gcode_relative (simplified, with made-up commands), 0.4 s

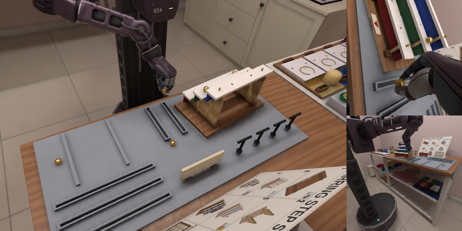R 460 -181 892, 14 -16 -98, 76 65 0, 3, tips 13 28 104, 13 52 106, 6 36 60, -8 34 53, -17 33 48. Base. Camera 985 -501 1399, -57 40 -72, 51 86 8

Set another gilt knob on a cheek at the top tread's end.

G91 G1 X19.8 Y68.2 Z35.6 A0.2 B0.4 C15.4 S0.0
M100 (middle) 0.0 0.2 -3.2
M100 (ring) 0.0 0.0 -1.5
M100 (little) 0.2 0.0 -2.1
